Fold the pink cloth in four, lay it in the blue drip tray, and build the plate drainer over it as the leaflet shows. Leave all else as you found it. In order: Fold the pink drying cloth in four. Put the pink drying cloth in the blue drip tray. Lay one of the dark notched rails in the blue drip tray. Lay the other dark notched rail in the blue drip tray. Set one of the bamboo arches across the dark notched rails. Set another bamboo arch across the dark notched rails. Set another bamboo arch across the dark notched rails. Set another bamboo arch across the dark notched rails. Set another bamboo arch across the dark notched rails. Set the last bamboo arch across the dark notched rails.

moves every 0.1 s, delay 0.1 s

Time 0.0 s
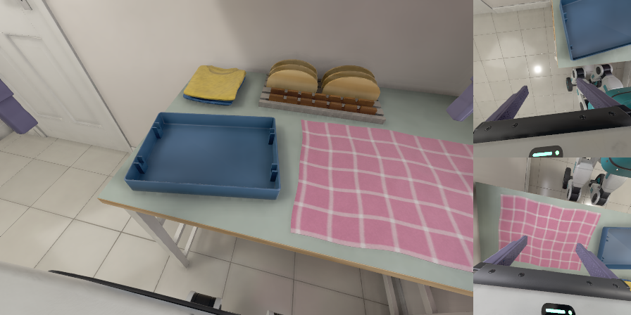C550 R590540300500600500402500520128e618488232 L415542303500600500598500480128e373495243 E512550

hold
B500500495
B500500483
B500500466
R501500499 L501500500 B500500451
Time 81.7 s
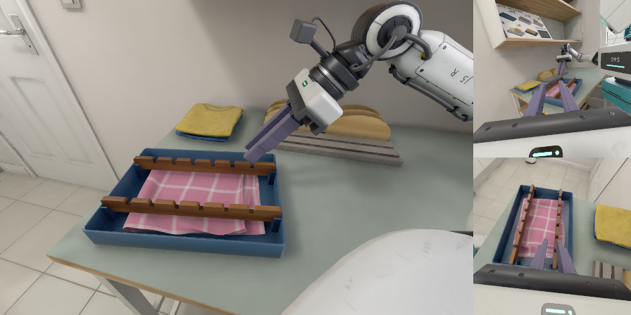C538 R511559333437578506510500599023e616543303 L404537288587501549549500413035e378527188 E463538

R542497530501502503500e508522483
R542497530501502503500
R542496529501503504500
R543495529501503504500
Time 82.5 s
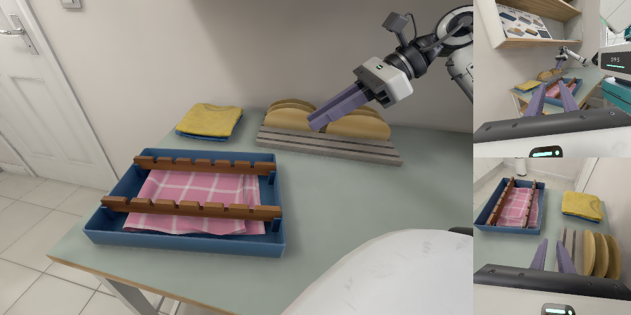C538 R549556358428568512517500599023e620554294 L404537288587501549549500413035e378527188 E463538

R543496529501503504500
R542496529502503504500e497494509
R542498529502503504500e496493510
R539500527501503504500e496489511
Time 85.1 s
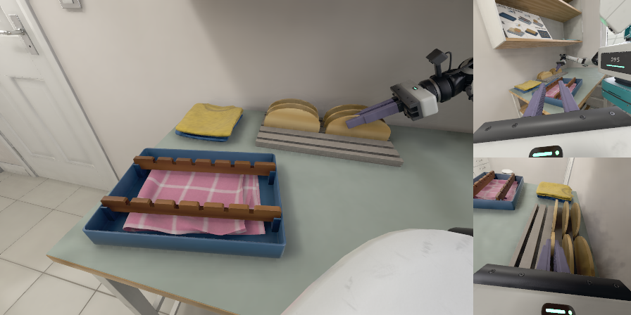C538 R580568379421557520525500597007e619553295 L404537288587501549549500413035e378527188 E463538

R500498500
R500488500
R497478499500499500500e497495508
R486476493500495499500
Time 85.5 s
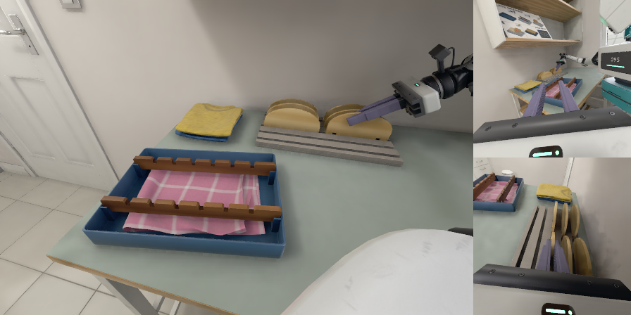C538 R580563379420557520524500597008e619552297 L404537288587501549549500413035e378527188 E463538

R474480487500490500500
R463484481500486500500
R456488477500483501500
R452490475500482501500
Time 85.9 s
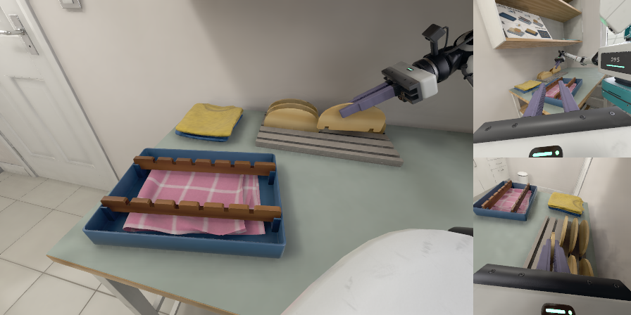C538 R565556371418558504505499600008e618549300 L404537288587501549549500413035e378527188 E463538

R453491475500482501500
R453491475500482501500
R453492475499482501500
R454494475499482501500
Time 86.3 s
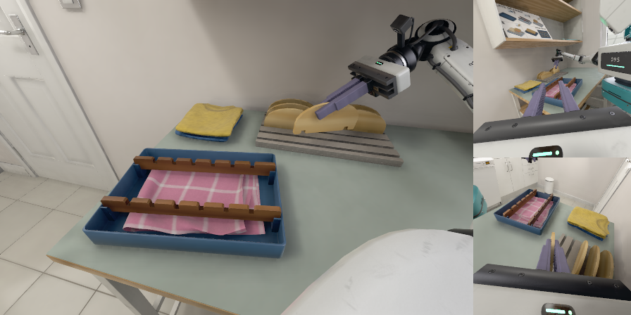C538 R544552360420557481477500597008e615543305 L404537288587501549549500413035e378527188 E463538

R454495475500482500500
R454495476500482501500
R454496476500482501500
R455498476500482501500e477476521
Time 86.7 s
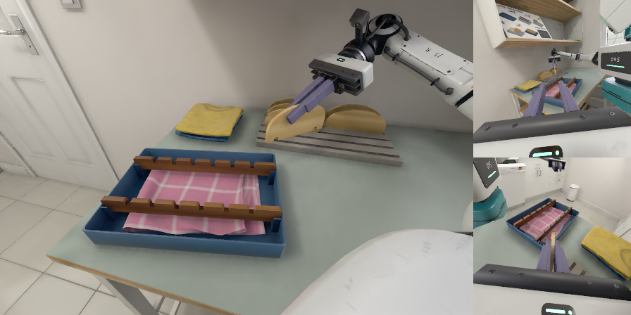C538 R523550349428557459451500587008e608534314 L404537288587501549549500413035e378527188 E463538

R455499476500483501500e474473521
R455498476500483501500e470476521
R455499476500483501500e464479523
R456500477500483501500e459479522
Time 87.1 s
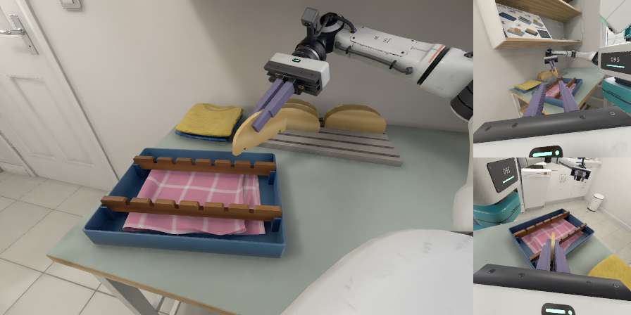C538 R503550338442556441429500570008e594523324 L404537288587501549549500413035e378527188 E463538

R456499478500483501500e454482521
R455498477500483500500
R455498477500483500500
R456498478501483500500
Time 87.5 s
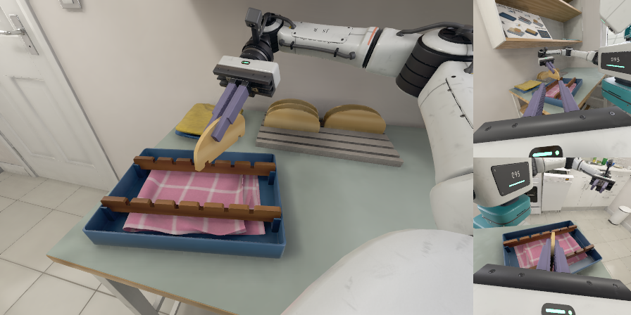C538 R483549328460556427412500548008e571516332 L404537288587501549549500413035e378527188 E463538

R456498479501483500500e437491507
R456498479501482500500e432493501
R457498479501483500500e430498496
R459499480501484500500
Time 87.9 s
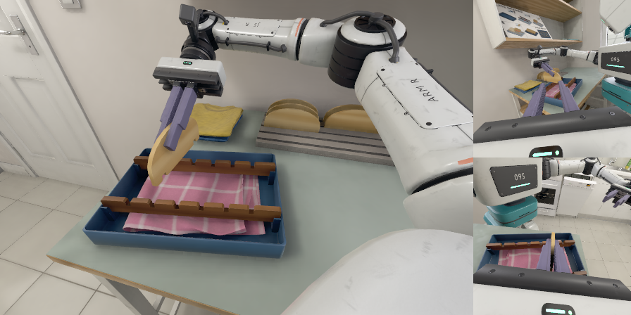C538 R464548318481557420403500523008e541514333 L404537288587501549549500413035e378527188 E463538

R465502483501486500500
R477510489501491500500
R488515495500496500500
R496510499
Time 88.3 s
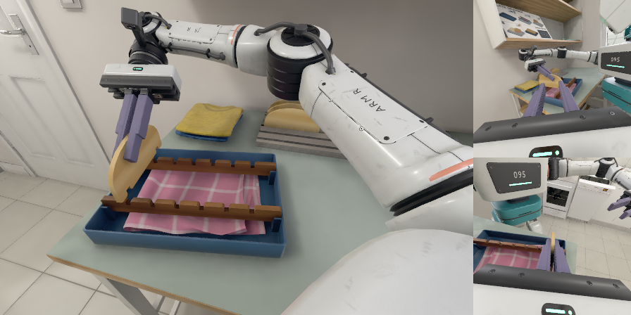C538 R453552313494557418400500508008e521518329 L404537288587501549549500413035e378527188 E463538

hold
R500500500501500501500
hold
hold
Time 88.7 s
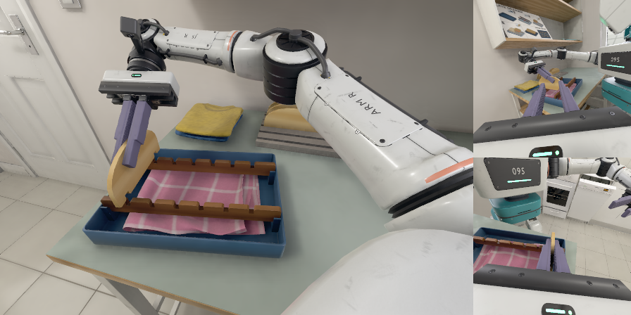C538 R453553313493558419400499507008e521518329 L404537288587501549549500413035e378527188 E463538

R500505501500500499500
R499510502
R499512502499500499500
R500512501
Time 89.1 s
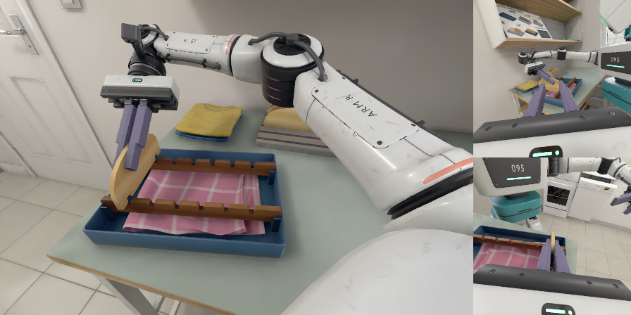C538 R452556314494557418400500507008e520520329 L404537288587501549549500413035e378527188 E463538

R500512500
R500511500
R500506500
hold
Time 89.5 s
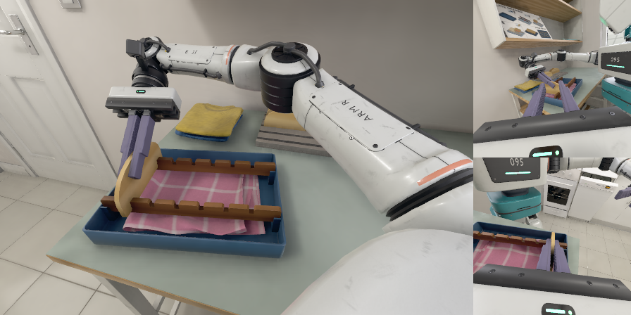C538 R452561314494557418400500507008e521522330 L404537288587501549549500413035e378527188 E463538

hold
R500501500501500500516
hold
hold
hold
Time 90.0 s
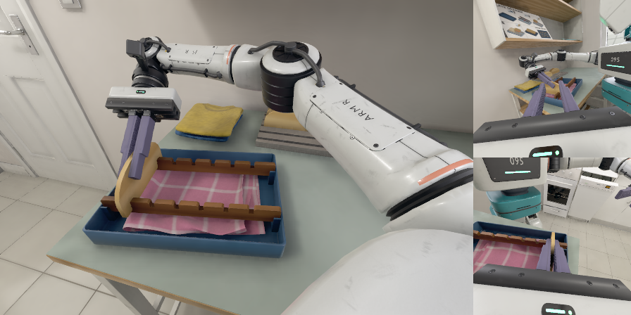C538 R452560313494557418400500507008e521522330 L404537288587501549549500413035e378527188 E463538

hold
hold
R500493500
R500481500
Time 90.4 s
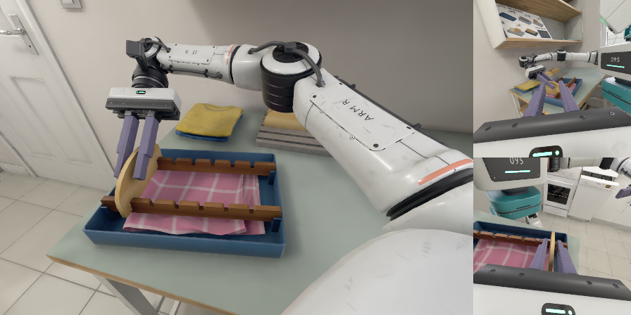C538 R452560314494558418400500507024e521522330 L404537288587501549549500413035e378527188 E463538

R499472500499502500500e500486496
R500469500499505500500
R500474501499510501500
R500486502498515501500
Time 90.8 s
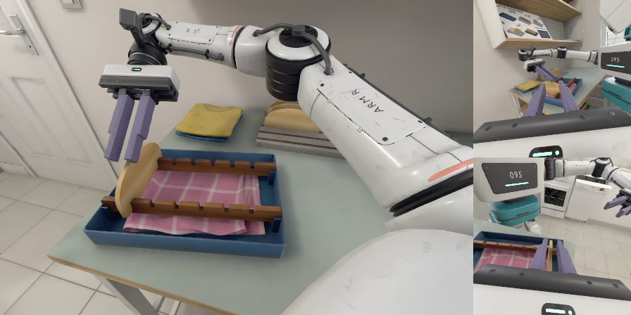C538 R452548314487557419401500516024e525515330 L404537288587501549549500413035e378527188 E463538

R500496504498517501500
R501498505498518501500
R505498508498519501500
R512499513498519501500e549496503
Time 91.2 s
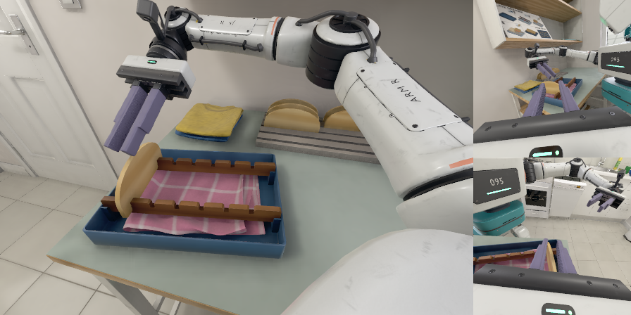C538 R453546316464554424409500542024e544514334 L404537288587501549549500413035e378527188 E463538

R518500519499518501500e550497499
R524501523500518501500e549501498
R530501528500518500500e552504494
R534501532500518499500e550506491 L500500500
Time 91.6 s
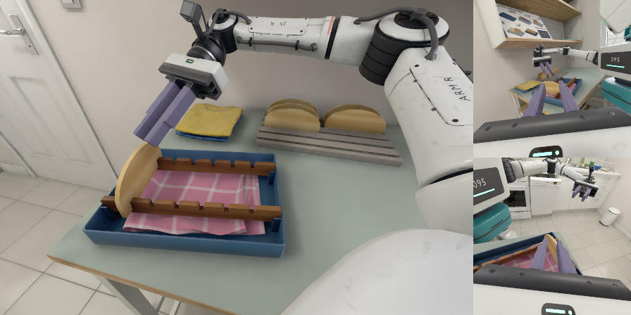C538 R463546326444553437425499566024e567513332 L404537288587501549549500413035e378527188 E463538

R537501534500517499500e546508489
R539502535500516499500e543511487
R540502535500516499500e538510486
R540502536500515499500
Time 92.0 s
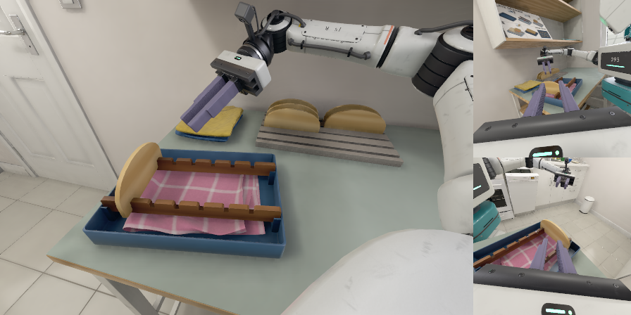C538 R480547341430554453445500583024e587518327 L404537287587501549549500413035e378527188 E463538

R540502536501515499500
R540504536501515498500
R541503536500516498500
R541504536500516499500
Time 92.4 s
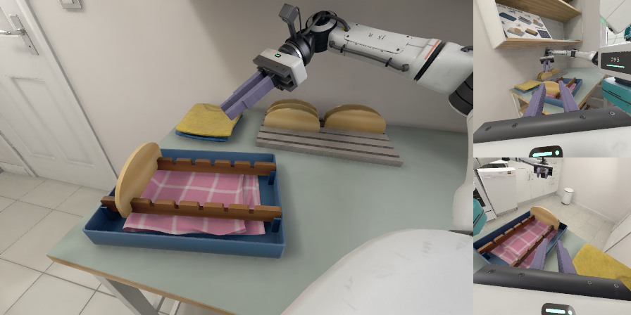C538 R498548358421555472466500594024e599525320 L404537287587501549549500413035e378527188 E463538

R540505536500517499500
R540506537500517498500
R539506536501518499500
R537508535501518499500
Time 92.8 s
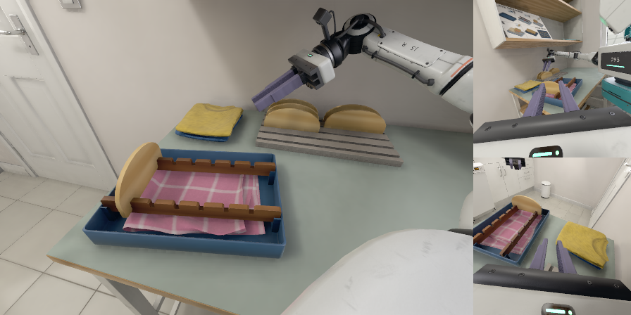C538 R516551374417556494492500600024e607533314 L404537287587501549549500413035e378527188 E463538

R535509533500518499500
R533509531500518499500
R528508527500515499500
R521506521500511499500
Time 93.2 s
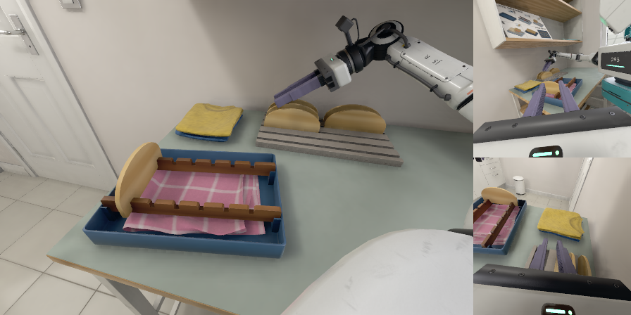C538 R531554387419557515518500598024e611538310 L404537287587501549549500413035e378527188 E463538

R513504512500507499500
R505502505
R501501501500501500500
hold
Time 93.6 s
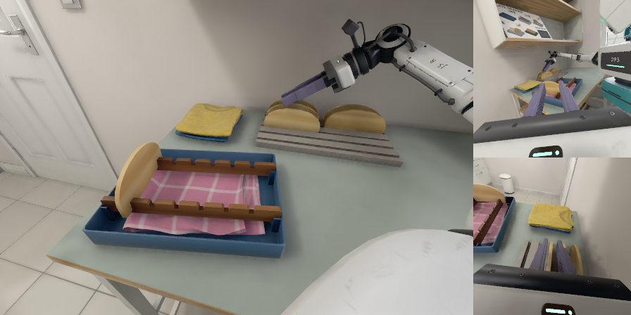C538 R534556391420557520524500597024e612539309 L404537287587501549549500413035e378527188 E463538

hold
R499507500
R499515500
R500521500
